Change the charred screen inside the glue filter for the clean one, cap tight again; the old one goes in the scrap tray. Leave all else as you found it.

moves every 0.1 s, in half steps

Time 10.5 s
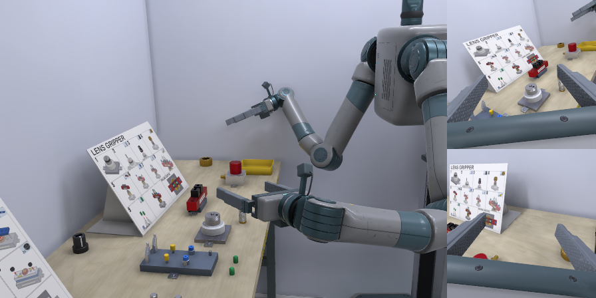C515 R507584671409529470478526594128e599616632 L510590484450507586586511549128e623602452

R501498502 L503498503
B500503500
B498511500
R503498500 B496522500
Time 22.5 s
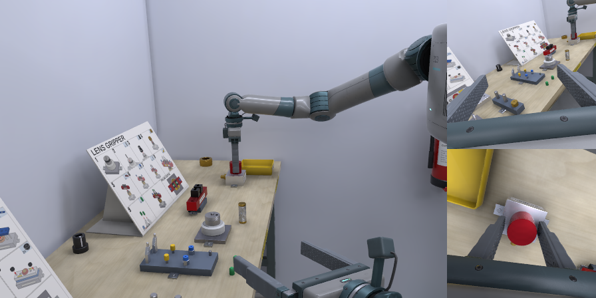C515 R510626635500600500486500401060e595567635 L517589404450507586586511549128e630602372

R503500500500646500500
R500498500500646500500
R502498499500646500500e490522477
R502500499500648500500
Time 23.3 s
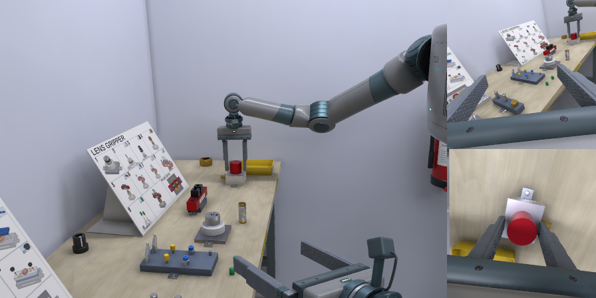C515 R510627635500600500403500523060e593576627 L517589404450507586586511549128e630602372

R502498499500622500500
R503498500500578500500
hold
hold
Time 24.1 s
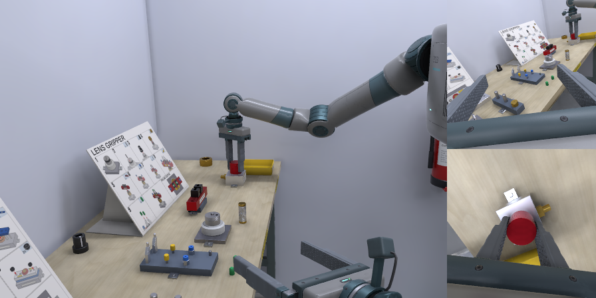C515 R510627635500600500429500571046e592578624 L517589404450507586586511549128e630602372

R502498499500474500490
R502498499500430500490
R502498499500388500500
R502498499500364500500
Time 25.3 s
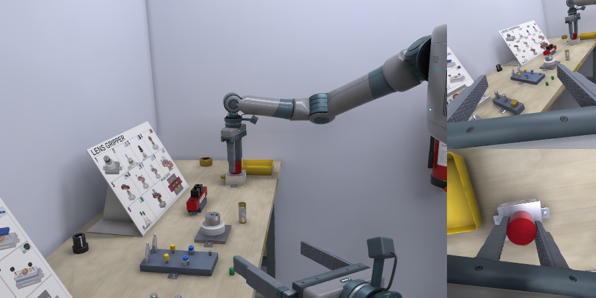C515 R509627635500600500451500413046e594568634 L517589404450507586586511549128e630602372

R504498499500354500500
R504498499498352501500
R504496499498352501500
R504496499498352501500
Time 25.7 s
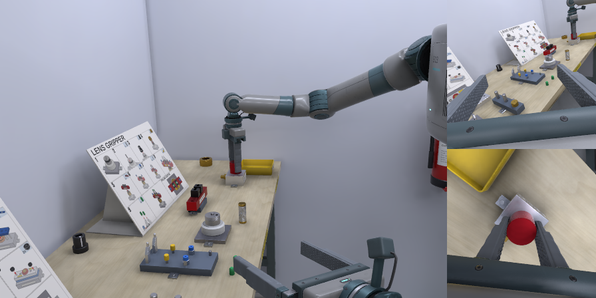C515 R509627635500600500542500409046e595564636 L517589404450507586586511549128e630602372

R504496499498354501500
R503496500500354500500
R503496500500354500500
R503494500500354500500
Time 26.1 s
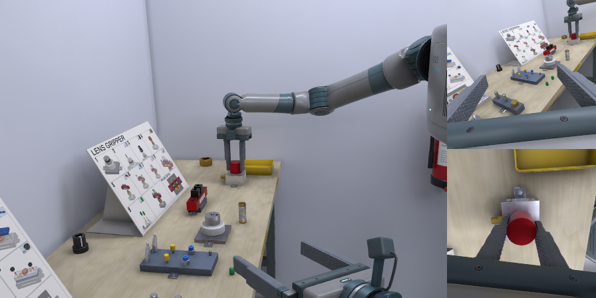C515 R509626635500600500595500470046e595561638 L517589404450507586586511549128e630602372

R503494500500354500500
R503494500500354500500
R503494500500354500500e495476507
R503494500500354500500
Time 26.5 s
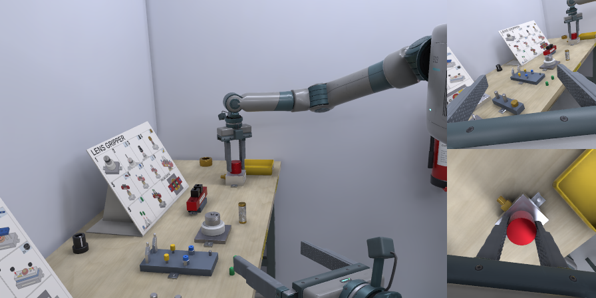C515 R510626635500600500587500550046e595558640 L517589404450507586586511549128e630602372

R503494500500378500500
R503494500500422500500
hold
hold
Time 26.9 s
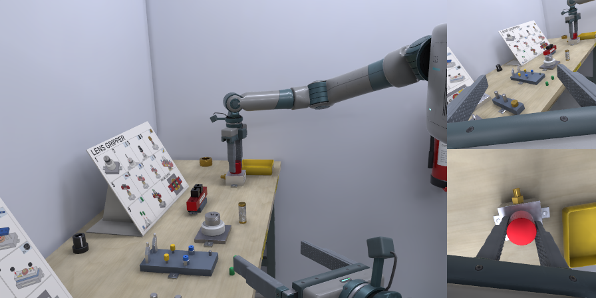C515 R510626635500600500549500587046e595556641 L517589404450507586586511549128e630602372

hold
hold
R503494500500500500514
hold
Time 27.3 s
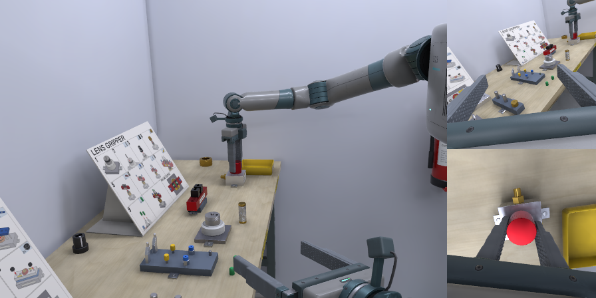C515 R510626635500600500548500588059e595556641 L517589404450507586586511549128e630602372

hold
hold
R502500499500508500500
R502498499500546500500
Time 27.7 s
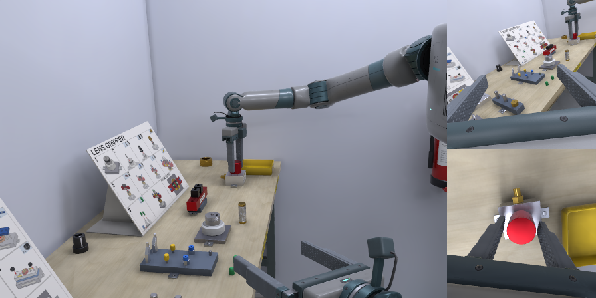C515 R510626635500600500549500587060e595556641 L517589404450507586586511549128e630602372

R502498499500590500500
R503498500500626500500
R503500500500640500500
R503500500500646500500
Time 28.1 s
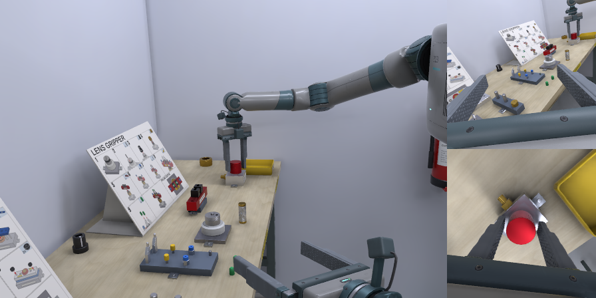C515 R510626635500600500589500546060e595558640 L517589404450507586586511549128e630602372

R502500499500646500500
R503498500500648500500
R503500500500646500500e494514490
R501498502500646500500
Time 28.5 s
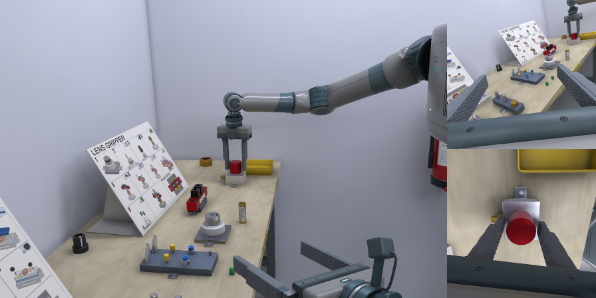C515 R510626635500600500589500455060e595561639 L517589404450507586586511549128e630602372

R503500500500646500500
R503498500500648500500
R502500499500648500500
R502498499500646500500
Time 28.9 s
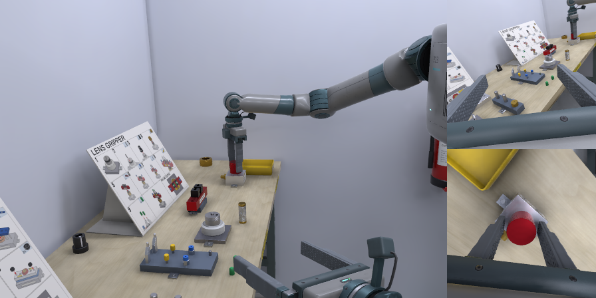C515 R509626635500600500526500404060e595564637 L517589404450507586586511549128e630602372

R503500500500646500500
R503498500500646500500
R502498499500646500500
R503498500500646500500
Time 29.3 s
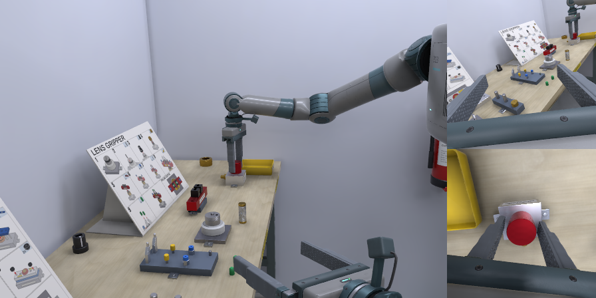C515 R510626635500600500447500415060e595568634 L517589404450507586586511549128e630602372

R503500500500646500500e492522478
R503500500500648500500
R503500500500648500500
R502498499500646500500
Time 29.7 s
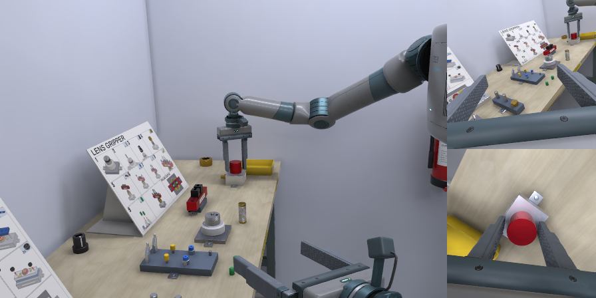C515 R510626635500600500401500483060e594572630 L517589404450507586586511549128e630602372

R502498499500638500500
R503500500500600500500
R503500500500556500500
hold
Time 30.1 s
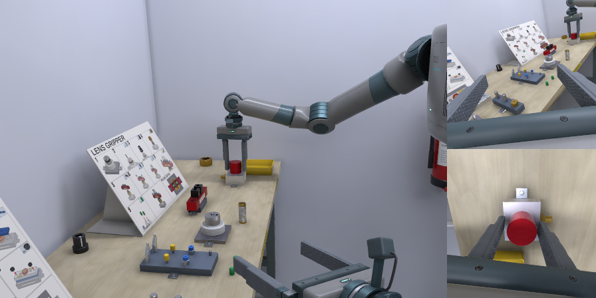C515 R510626635500600500407500536060e593576627 L517589404450507586586511549128e630602372

R501498502500504500460
R501498502500500500460
R501498502501500502460
R503498500501500502490
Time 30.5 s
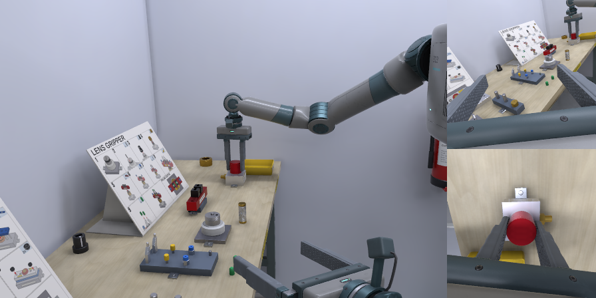C515 R509626635500600500407500537046e593576627 L517589404450507586586511549128e630602372

R503498500500492500490
R503498500500454500490e500484513
R503498500501408502500
R503498500501374502500
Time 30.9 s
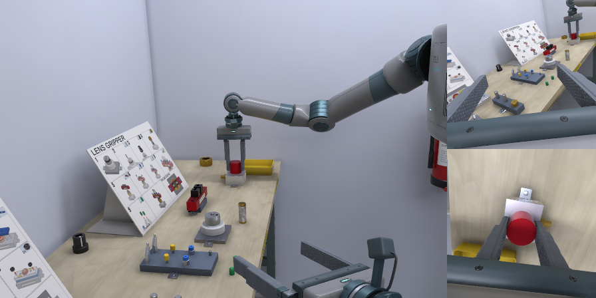C515 R509626635500600500400500508046e593574628 L517589404450507586586511549128e630602372

R503496500500358500500
R503496500500354500500
R503496500500352500500
R503496500500354500500
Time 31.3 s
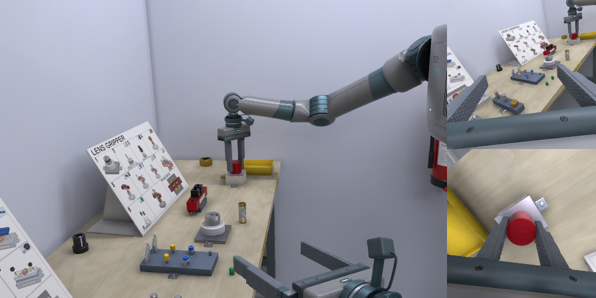C515 R509626635500600500426500432046e594570632 L517589404450507586586511549128e630602372

R503498500500354500500
R503498500500354500500
R503496500498354501500
R503496500498352501500
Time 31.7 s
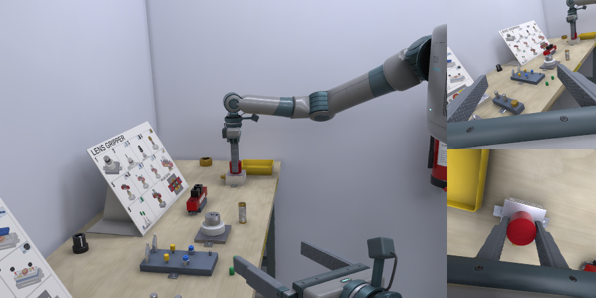C515 R509626635500600500500500400046e594566635 L517589404450507586586511549128e630602372

R503496500498352501500
R503496500498352501500
R503496500498354501500
R503496500500354500500e496474511
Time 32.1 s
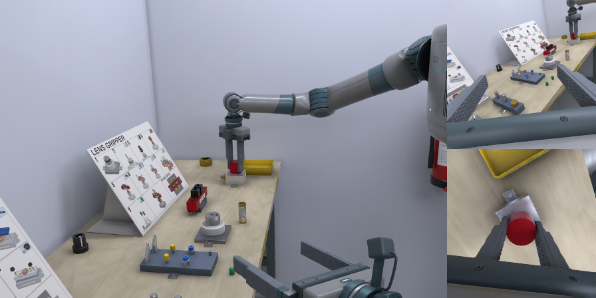C515 R509626635500600500567500426046e595563637 L517589404450507586586511549128e630602372

R503494500500354500500
R503494500500354500500
R503494500500354500500
R503494500500352500500
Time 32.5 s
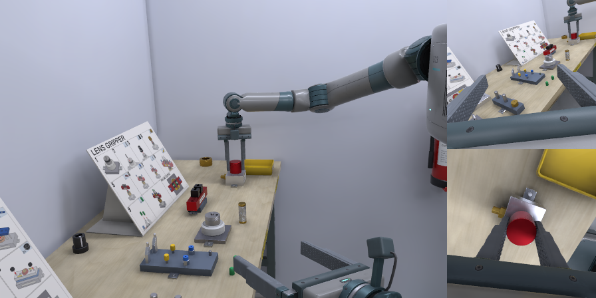C515 R509626635500600500599500510046e595559639 L517589404450507586586511549128e630602372

R503494500500352500500
R503492500500352500500
R503492500500360500500
R503492500500400500500
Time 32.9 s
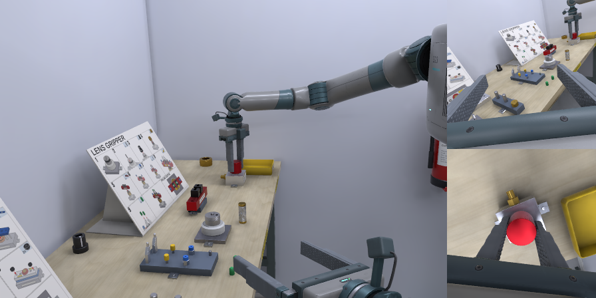C515 R509626635500600500560500580046e595557641 L517589404450507586586511549128e630602372

R503492500500444500500
hold
hold
hold
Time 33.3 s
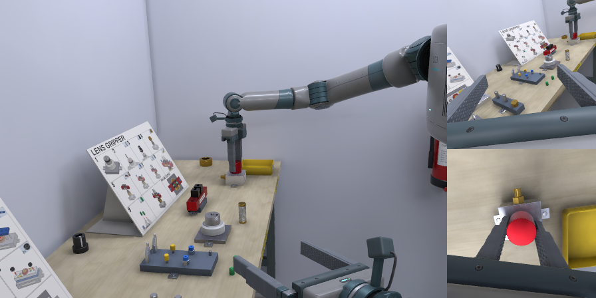C515 R509626635500600500547500588046e595556641 L517589404450507586586511549128e630602372

hold
R503492500500500500514
hold
hold
hold
